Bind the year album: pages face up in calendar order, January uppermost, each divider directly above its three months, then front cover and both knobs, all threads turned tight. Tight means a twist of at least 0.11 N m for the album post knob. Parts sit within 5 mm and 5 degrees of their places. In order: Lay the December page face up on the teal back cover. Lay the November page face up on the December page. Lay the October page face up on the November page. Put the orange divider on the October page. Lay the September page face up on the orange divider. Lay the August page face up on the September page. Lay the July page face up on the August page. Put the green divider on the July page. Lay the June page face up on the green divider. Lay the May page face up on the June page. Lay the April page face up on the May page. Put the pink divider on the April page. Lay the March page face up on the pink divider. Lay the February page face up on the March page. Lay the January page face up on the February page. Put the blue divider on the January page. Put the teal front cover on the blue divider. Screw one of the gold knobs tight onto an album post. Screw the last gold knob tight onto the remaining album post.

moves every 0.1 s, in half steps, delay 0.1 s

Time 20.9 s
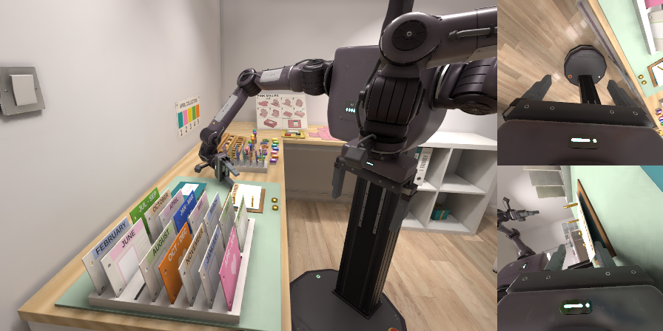C521 R494605473559525424495596528056e507517530 L559566355506598517440490579110e625481323

R482498531
R489498523
R496498511
hold
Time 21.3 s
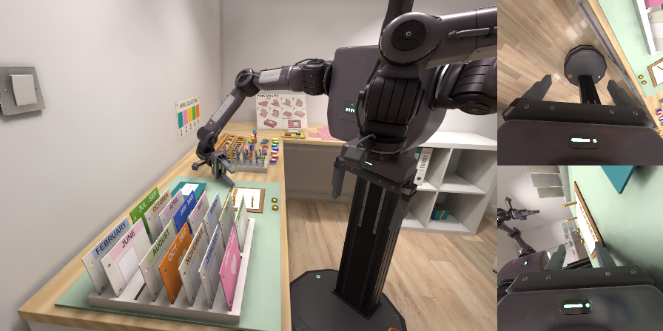C521 R491605478559525424495596528056e506517528 L559566355506598517440490579110e625481323

hold
hold
R501490485499498506464
R498480466499498513500
R496466437499498521500e510490516
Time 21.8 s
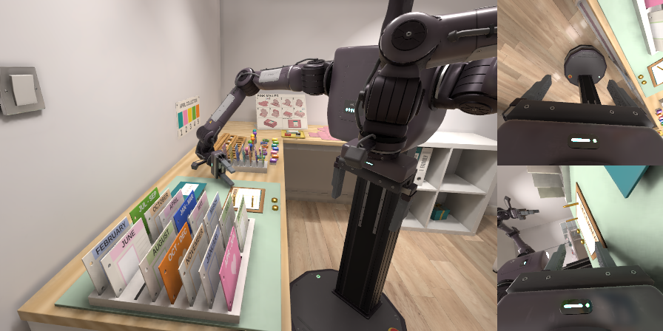C521 R490603474559528424490596527056e506515529 L559566355506598517440490579110e625481323

R494458419500496529500
R492454412499494533500
R491452408497494533500
R491452406499496531500
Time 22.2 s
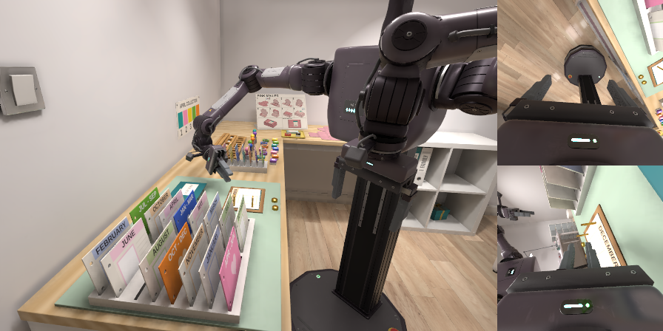C521 R488594455554541426467591526020e510512534 L559566355506598517440490579110e625481323

R489454406499496531500
R488458404497496533500
R490462402498494535500
R489468400498494535500
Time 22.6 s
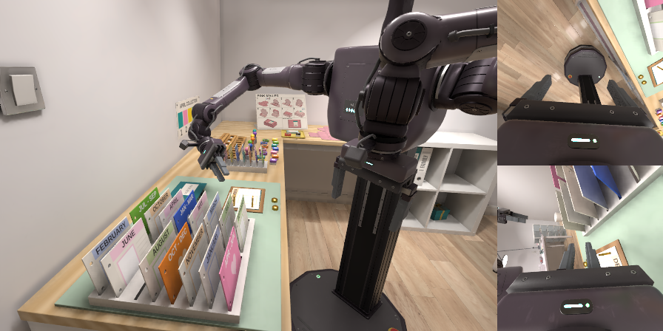C521 R485585434545553428445580524020e508511532 L559566355506598517440490579110e625481323

R487474398498496535500
R489480398498496535500e464492453
R488486396496494538500e458492444
R486492396496494538500e460496435
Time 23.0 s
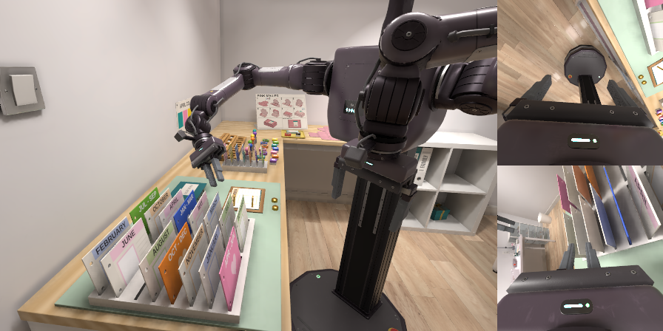C521 R481581411532562428424562520020e501510522 L559566355506598517440490579110e625481323

R486498396498496537500e463494427
R486502396498496537500
R486506396498496537500
R487508400498496535500
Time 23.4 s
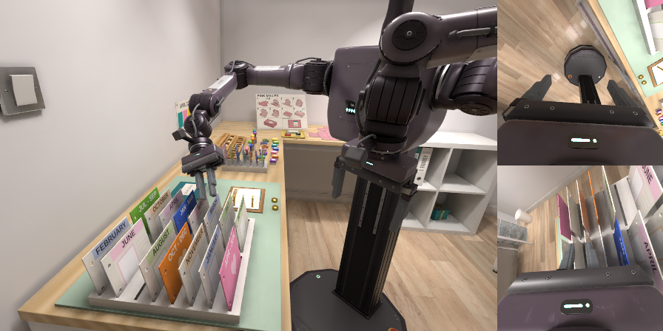C521 R478581388516568429409539516020e493509506 L559566355506598517440490579110e625481323

R489508408497496533500
R492506432498496525500
R494504456500498516500
R495502479500500510500
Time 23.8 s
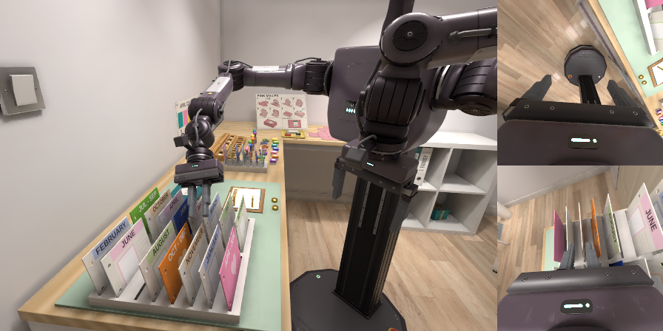C521 R475582372505570428403521513020e490509492 L559566355506598517440490579110e625481323

R500500490
hold
hold
hold
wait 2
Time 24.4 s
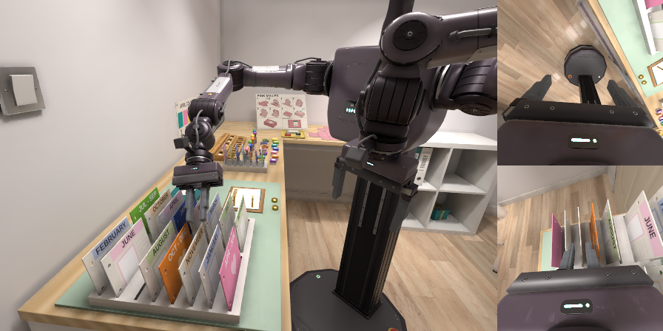C521 R475583370504570428403519513020e489509490 L559566355506598517440490579110e625481323

R501500504
hold
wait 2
R504508501
R506520501
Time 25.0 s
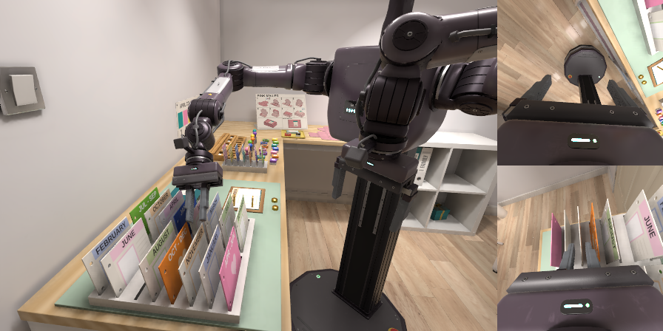C521 R475583371504570428403519513020e489510491 L559566355506598517440490579110e625481323

R508532500
R510540500
R508536500
R506524501499498502500
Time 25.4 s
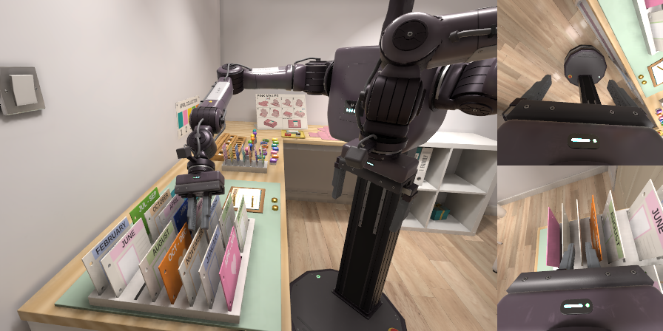C521 R476591370504570428403519513020e489513489 L559566355506598517440490579110e625481323

R504510501
R502502501500500500500
hold
R502498501500500500480
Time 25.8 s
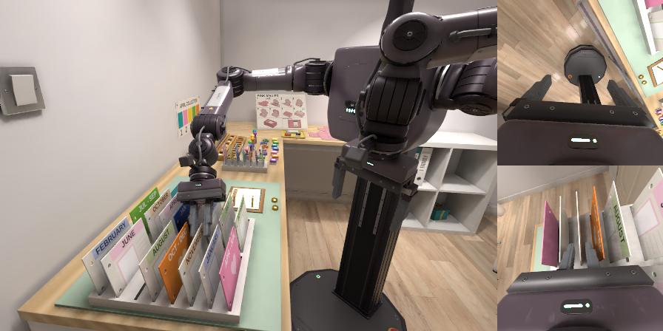C521 R477593370504569428403519512020e489514489 L559566355506598517440490579110e625481323

hold
hold
hold
hold
hold
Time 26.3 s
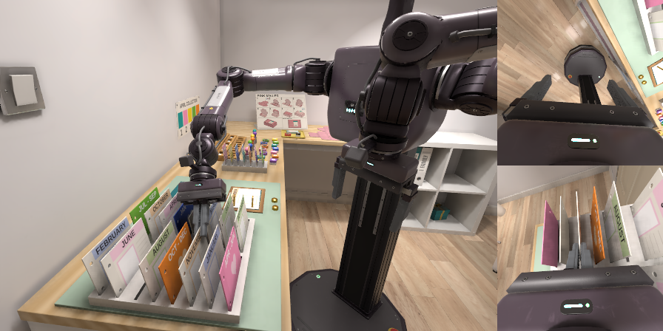C521 R477593370504569428403519512002e489514489 L559566355506598517440490579110e625481323

hold
hold
R498478500
R494454501
R488424503e497464507
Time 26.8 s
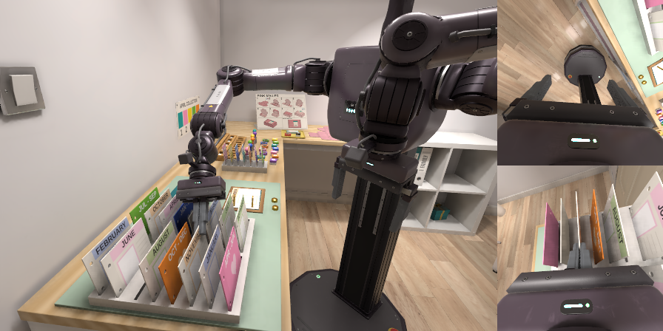C521 R476589370504569428403519512001e489512490 L559566355506598517440490579110e625481323

R485404506
R482400504
R487412507501500498500
R496430528500502490500
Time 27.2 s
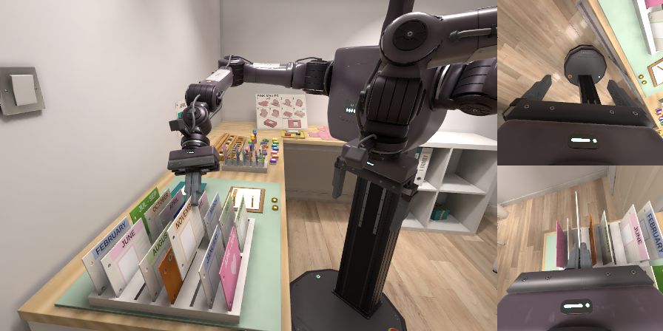C521 R472568371504570428403519513001e490504493 L559566355506598517440490579110e625481323

R506448552500502482500
R516464576501504471500
R525478593502506465500
R527484598502506463500
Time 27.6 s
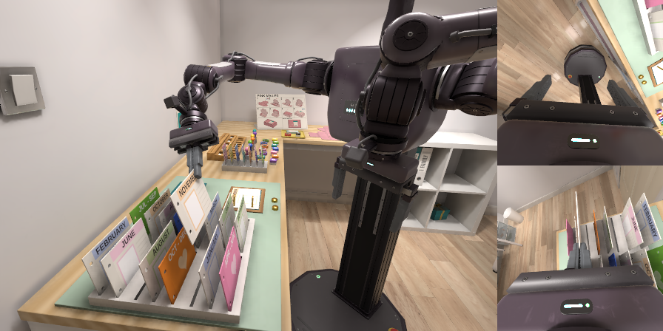C521 R475560387516568428409538516001e494503507 L559566355506598517440490579110e625481323

R527486600502504463500
R529488598502504463500
R529492598503504460500
R529496598503506460500
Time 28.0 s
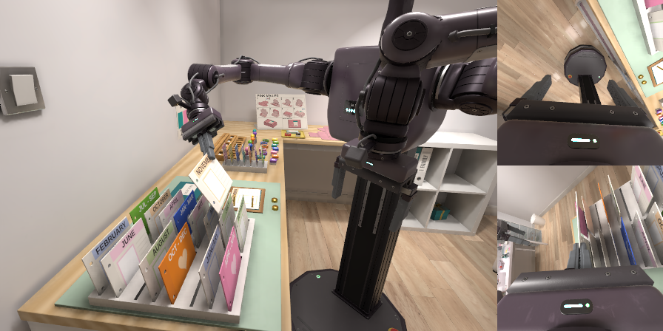C521 R481557408532562428424562520001e502506523 L559566355506598517440490579110e625481323

R529496598501506461500
R527498600501504461500
R527502598502504463500
R526506597504504462500
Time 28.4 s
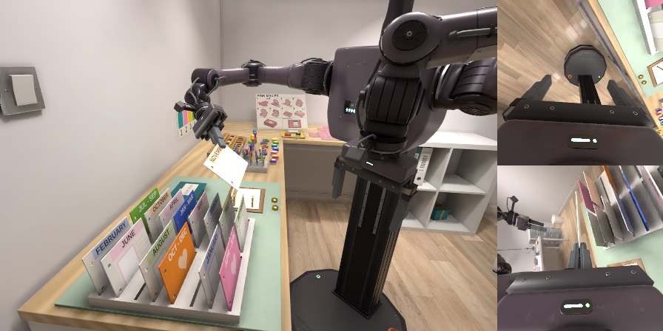C521 R486557430545551427446581523001e512509536 L559566355506598517440490579110e625481323

R527510598503504460500
R527512598501506461500
R527518598502506463500
R526530597504504462500
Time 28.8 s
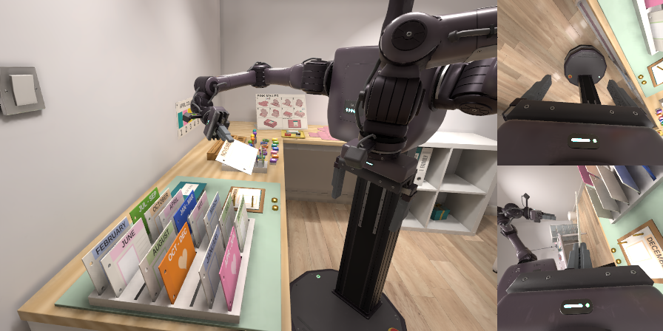C521 R492560452554537425473593526001e521510543 L559566355506598517440490579110e625481323

R523546589502504465500
R519568572501502471500
R514588552501502479500
R511602528502500489500
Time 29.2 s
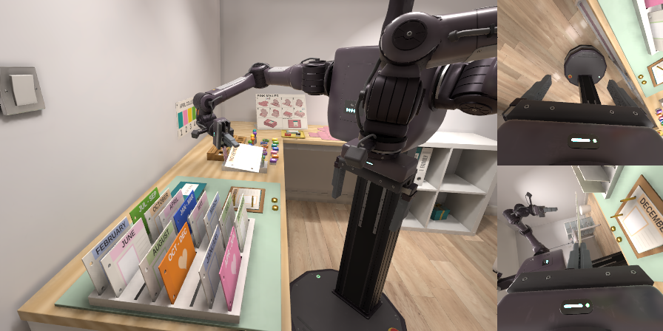C521 R496574468559525423495596527001e517510540 L559566355506598517440490579110e625481323

R507600511
R505578503
R504552501e486506485
R504528501
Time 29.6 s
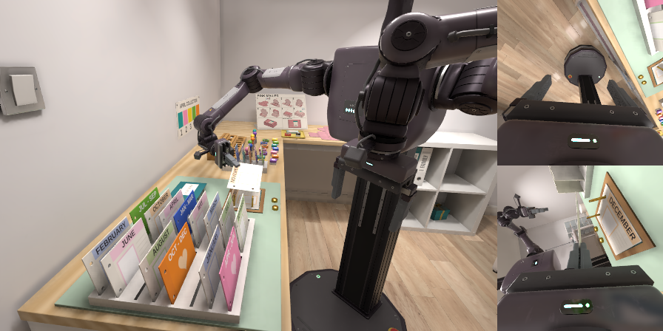C521 R496592469560524424496596528001e511513534 L559566355506598517440490579110e625481323

R502510500
hold
R502500500
hold
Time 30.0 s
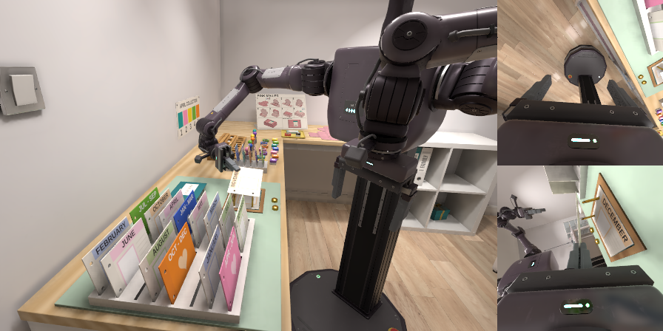C521 R496593469560525424496596528001e511513534 L559566355506598517440490579110e625481323

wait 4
R504496499
hold
hold
R502498500
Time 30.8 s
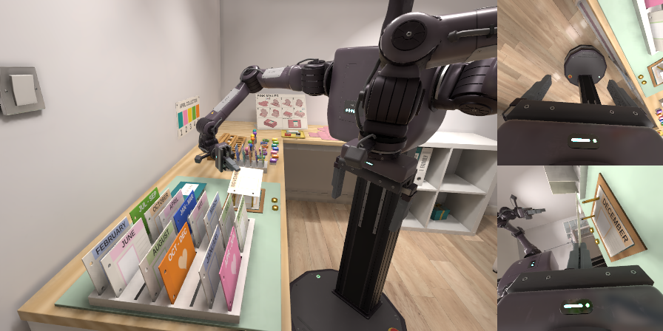C521 R496593469560525424496596528001e511513534 L559566355506598517440490579110e625481323

hold
R502500500
R502504500
R502510500500502500500
R502516500
R504520501
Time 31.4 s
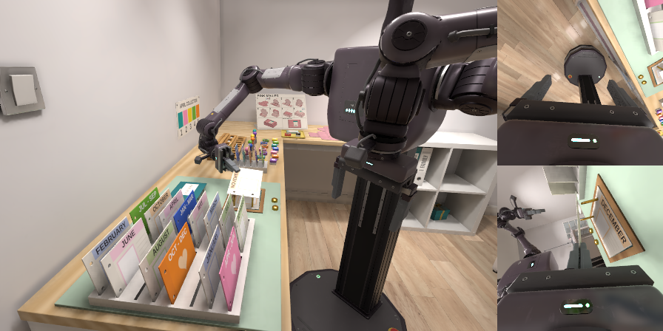C521 R496595469559525423496596528001e510514534 L559566355506598517440490579110e625481323

R502522500
R502522500500500500500
R502520500
R502520500
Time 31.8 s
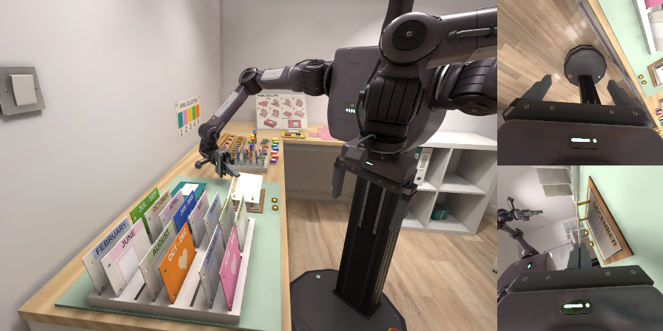C521 R496600469560524423496596528001e509516532 L559566355506598517440490579110e625481323

R502520500
R504516501500500500540
R504506501500500500540
R502500500500500500540
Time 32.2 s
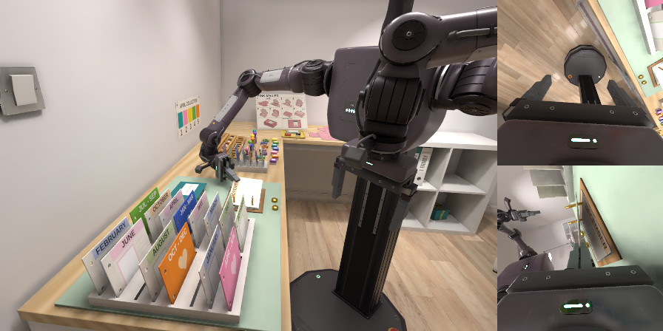C521 R496604469560524423496596528001e508518531 L559566355506598517440490579110e625481323

R502498500500500500540
R502498500500500500540
R502498500500500502540
R502498501500500502529
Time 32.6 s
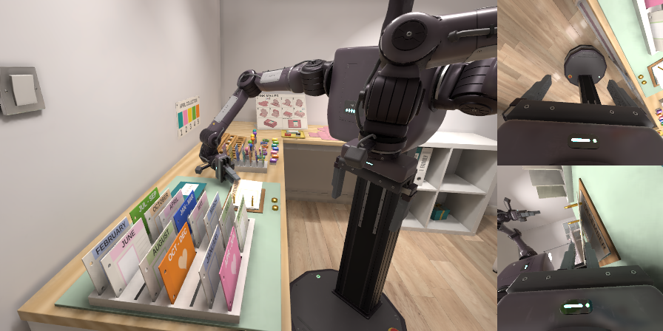C521 R496605469560524423496596528032e508518531 L559566355506598517440490579110e625481323

R504498501
hold
R502498500
hold
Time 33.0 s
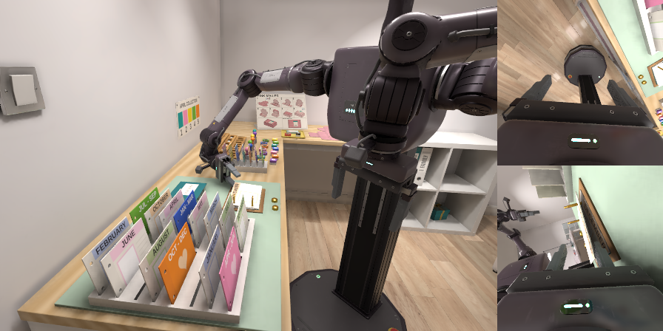C521 R496605469559525423496596528054e508518531 L559566355506598517440490579110e625481323

hold
R501498504
R494498512
R487498524
R483498535
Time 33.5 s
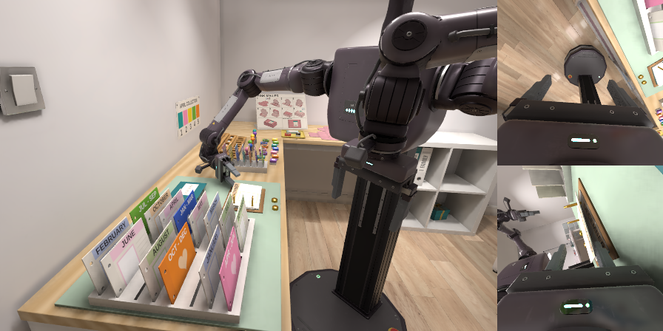C521 R495605471559525423496596528054e507518530 L559566355506598517440490579110e625481323

R481498535
R486498528
R493498516
R499496506
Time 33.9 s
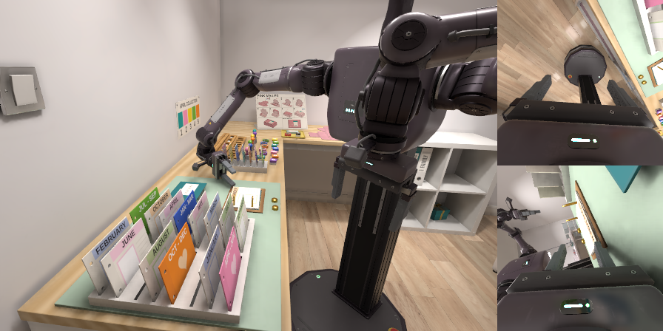C521 R491605478559525423496596528054e505517527 L559566355506598517440490579110e625481323

hold
hold
hold
R496492491499500506466
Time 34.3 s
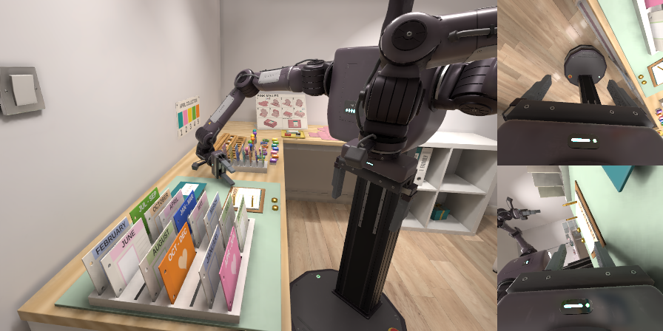C521 R491604478559525423496596528054e505517527 L559566355506598517440490579110e625481323

R487486478499498513500
R475476463499496523500
R466468448499496531500
R460462443499496533500
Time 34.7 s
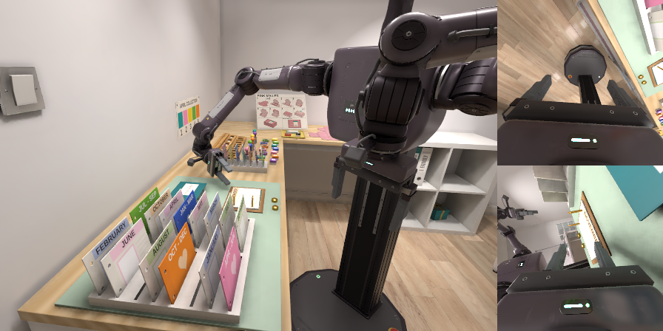C521 R485600470556533425480594527040e506514529 L559566355506598517440490579110e625481323

R460462442500494535500
R458464442498494535500
R458464442498494535500
R458468444498496535500
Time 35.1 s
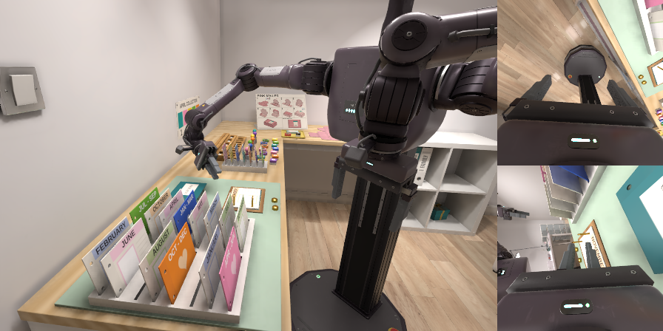C521 R475593458549547427455586525020e506511529 L559566355506598517440490579110e625481323

R458470442498496535500
R458474442498494535500
R457478440498494535500
R457480440498496535500
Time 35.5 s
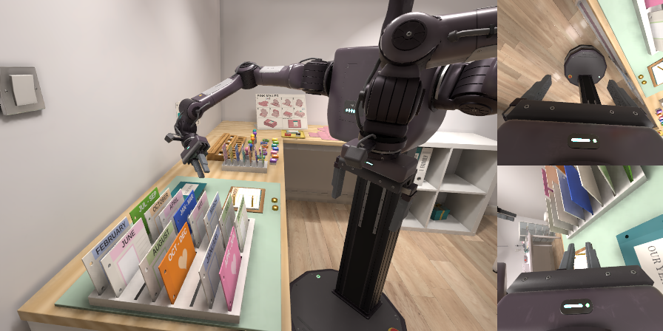C521 R465587445538558428433571521020e504509527 L559566355506598517440490579110e625481323

R458482442498496537500
R458486442498496537500
R458490442498496535500
R456492442498494535500
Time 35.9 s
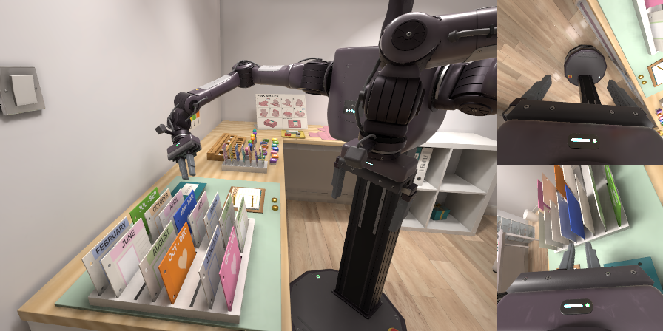C521 R455585432523566428415550518020e501508523 L559566355506598517440490579110e625481323

R456492442498494535500
R458492444497496533500
R464492449499496531500
R473492463500498525500
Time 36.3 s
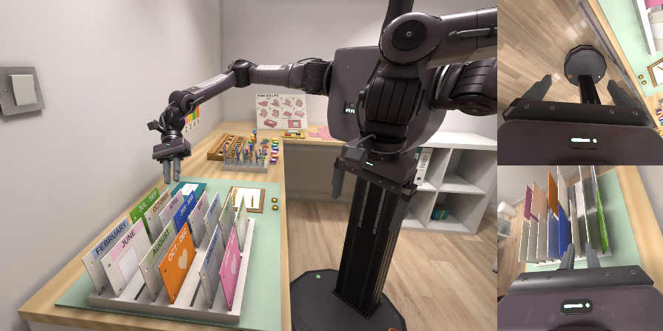C521 R445583420509569428405527514020e497507516 L559566355506598517440490579110e625481323

R484494477500498516500
R493496487498500509500
R497498495499500504500
hold
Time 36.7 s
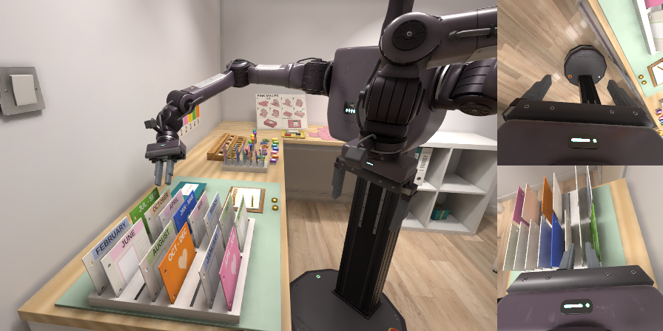C521 R442583416504569428403519513020e496507514 L559566355506598517440490579110e625481323

hold
hold
R506506499
R508518500
R510532500
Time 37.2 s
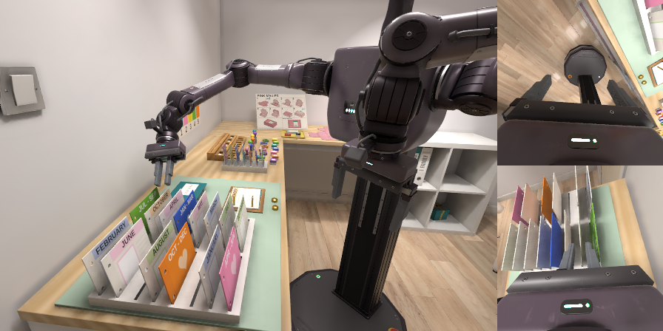C521 R443584416504569428403519513020e496508514 L559566355506598517440490579110e625481323

R511540502
R508534500
R506522501
R506510501
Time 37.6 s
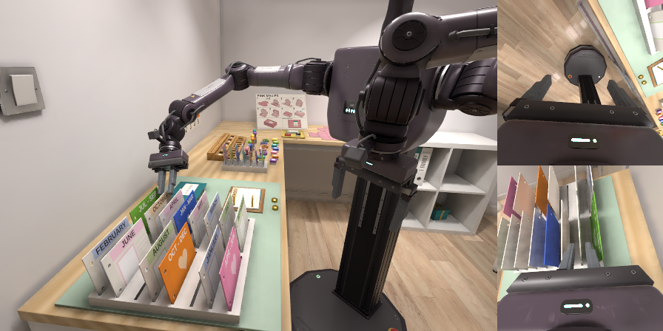C521 R444592416505569428403519513020e496510513 L559566355506598517440490579110e625481323

R504502501
hold
R502498500500500500480
hold
hold
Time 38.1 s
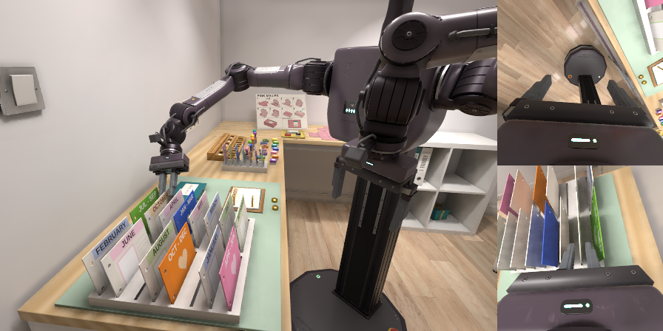C521 R444593416504569428403519513020e496511512 L559566355506598517440490579110e625481323

hold
hold
hold
hold
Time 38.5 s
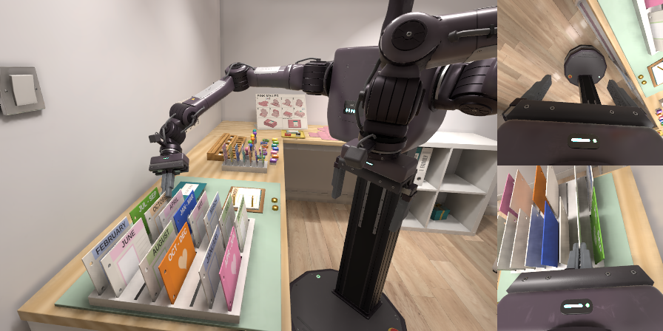C521 R444593416504569428403519513001e496511513 L559566355506598517440490579110e625481323

hold
R500478502
R496456501
R490428500
R486410501
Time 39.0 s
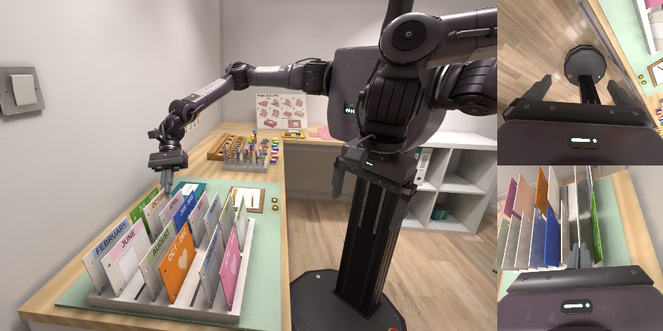C521 R443587416504570428403519513001e496508514 L559566355506598517440490579110e625481323

R486402501
R489410505
R504430516501502494500
R523450528501502487500
